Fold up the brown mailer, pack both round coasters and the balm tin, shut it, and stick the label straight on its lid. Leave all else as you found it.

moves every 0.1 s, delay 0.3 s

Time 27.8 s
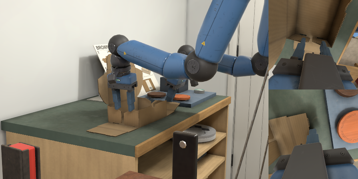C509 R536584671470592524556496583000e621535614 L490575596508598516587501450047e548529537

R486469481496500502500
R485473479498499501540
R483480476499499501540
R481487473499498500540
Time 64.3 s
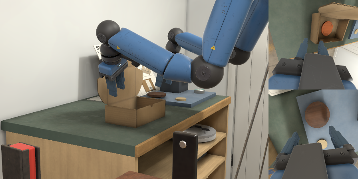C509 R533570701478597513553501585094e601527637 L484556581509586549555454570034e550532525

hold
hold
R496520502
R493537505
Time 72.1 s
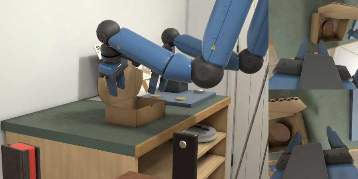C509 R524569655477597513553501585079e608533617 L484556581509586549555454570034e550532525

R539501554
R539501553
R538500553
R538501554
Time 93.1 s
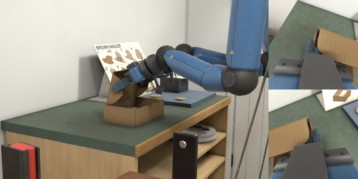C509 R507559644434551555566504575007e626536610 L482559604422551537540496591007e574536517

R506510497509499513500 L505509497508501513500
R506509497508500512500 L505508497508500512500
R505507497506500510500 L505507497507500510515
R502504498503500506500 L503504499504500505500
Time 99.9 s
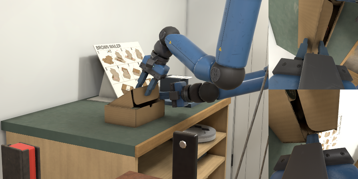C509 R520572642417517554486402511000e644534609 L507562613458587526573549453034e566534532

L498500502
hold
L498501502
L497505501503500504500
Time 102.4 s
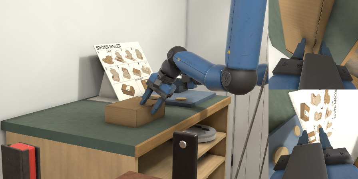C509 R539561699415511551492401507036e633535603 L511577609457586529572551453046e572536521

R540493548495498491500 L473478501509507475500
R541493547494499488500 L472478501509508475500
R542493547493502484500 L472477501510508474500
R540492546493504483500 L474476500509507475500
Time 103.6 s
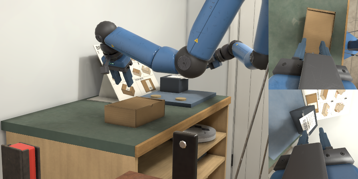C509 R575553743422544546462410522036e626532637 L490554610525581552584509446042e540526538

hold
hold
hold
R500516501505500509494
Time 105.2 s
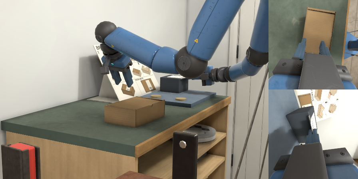C509 R567567748415514550488401507000e625529645 L490554610525581552584509446042e541526538

R503477498503500504500
R501465493504500506500
R487472475504502505500
R471486456504505503500
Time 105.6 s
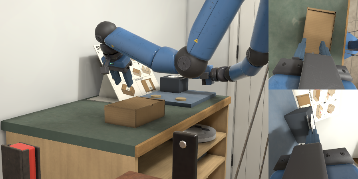C509 R567564748414511550491401506000e625529644 L490554611525582552584509446042e541526538

R464494447503505502500
R462495445502504501500
R463496445500503500500
R465496445499502500500
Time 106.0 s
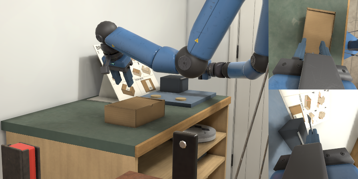C509 R559554734416503555497400500000e625534629 L490554610525582552584509446042e541526538

R467497444499502500500
R468498443499501499500
R469498442498501499500
R471499442
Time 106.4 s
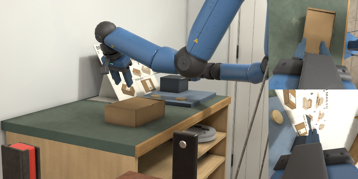C509 R543553710419503559496400501000e629536609 L490554610525581552584509446042e541526538

R473501441499500499500
R474504440498499498500
R475506440
R477507439499498499500
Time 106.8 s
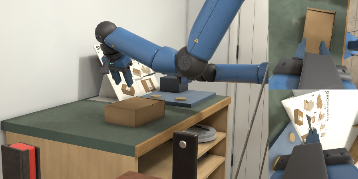C509 R530553684421506560495400503000e638535601 L490554610525581552584509446042e541526538

R479507438
R479507437500498499500
R480505437500497500500
R482505437500496500500
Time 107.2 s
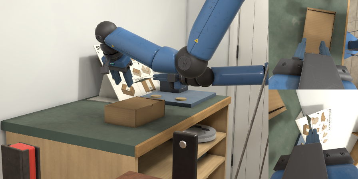C509 R521555660420509559493400505000e644534606 L490554610525581552584509446042e541526538

R483506436499496500500
R484507440
R490504463499498499500
hold
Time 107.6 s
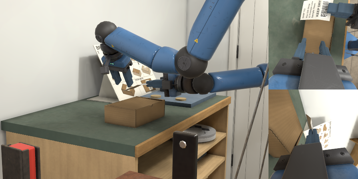C509 R512558628418509556492400505000e638535611 L490554610525581552584509446042e541526538

R499500500
hold
hold
hold
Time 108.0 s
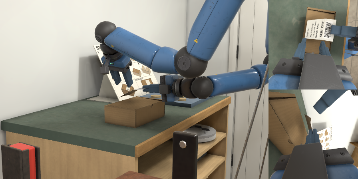C509 R508559615417511554491401506000e631536611 L490554610525581552584509446042e541526538

R501516501 L496505516
R503530501 L493510532500500501500
R502526501 L492512538500499501500
R501516501 L493515537501499501500
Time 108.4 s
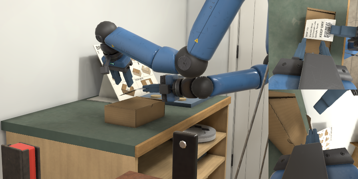C509 R509560615417511554491401506000e631536611 L490555611525581552584509446042e541526538

R500508501 L499522530502499503500
L504528520502499504500
L505525510
L502518502
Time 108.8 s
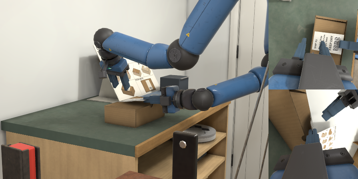C509 R509570615417511554491401506000e629536610 L487561627524581553584511446042e536521546

L501511499
R500500500500500500514 L501507498
R500499500
R500498500
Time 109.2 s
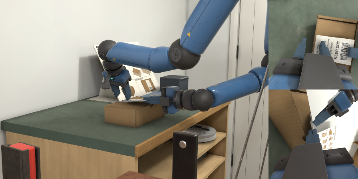C509 R509570615417511554491401506000e628536610 L488571631521581554584514447042e537521548

R503498498500497500500
R508497496500494500500
R521494496500491501500 L500503500
R533490499501488501500 L502500499
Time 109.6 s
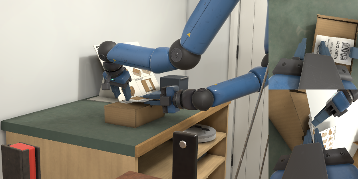C509 R510570615416511554491401506015e628536610 L488571631521581555584514447042e537521548

R538484511501489501500 L513492492498500498500
R539477522501493502526 L527485483496501494500
R539474527501495503500 L535490478495501493500
R535476525501496502500 L536499477495500493500
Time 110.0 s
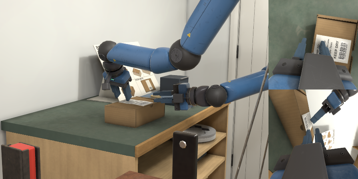C509 R520566615409510541491400504015e642535615 L489571630522581554584513447042e537522547

R522485515 L525509484497500494500
R507495505500499501500 L511516492498500496500
L503515497
L501509499500500500500
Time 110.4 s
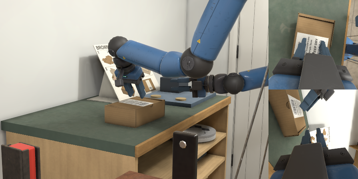C509 R536556626406507534493400502028e665528615 L504568622530582549585501447042e545527542

L501504499503500505500
L501504499505500508500
L501503499503500506500
L500501499
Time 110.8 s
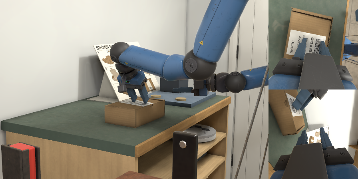C509 R536556626406507533494400502041e668527613 L505572620530582549585500447042e547528540

L499492499
L497480497501500501500
L492471488502500502500
L489469477502500503500
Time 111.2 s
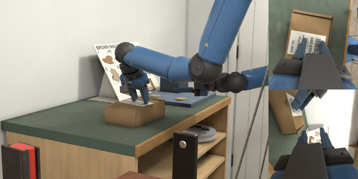C509 R537556626406507533494400502041e667527613 L506572620525582552584508447042e551530537

L487470471502500504500
L487471470503501504500
L486471470503501504500
L486474472502500504500
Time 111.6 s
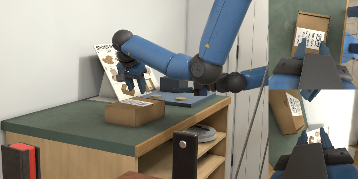C509 R537556626406507533494400502041e667527613 L502559613521581554584513447042e551531535

L492484483
L498495495501500501500
hold
L500500501
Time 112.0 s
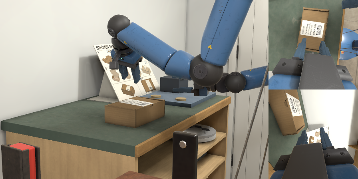C509 R536556626406507533494400502041e667527613 L496548600516580557583520448042e551531530

hold
hold
hold
hold
R501499500
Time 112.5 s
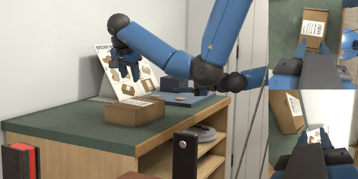C509 R537556626406507533494400502041e667527613 L496547600516580558583521448042e550531530

hold
hold
R500500500
hold
hold
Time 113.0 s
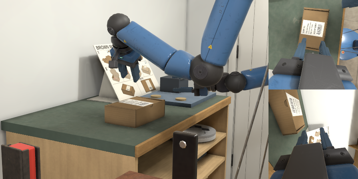C509 R537556626406507533494400502041e668527613 L496547600516580558583521448042e550531530

hold
hold
hold
hold
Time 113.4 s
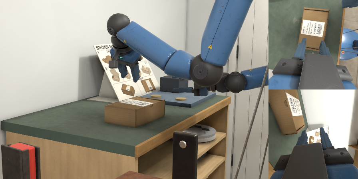C509 R537556626406507533494400502041e668527613 L496547600516580558583521448042e550531530

hold
hold
hold
hold
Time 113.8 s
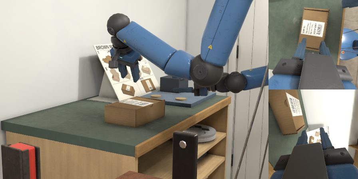C509 R537556626406507533494400502041e668527613 L496547600516580558583521448042e550531530

done
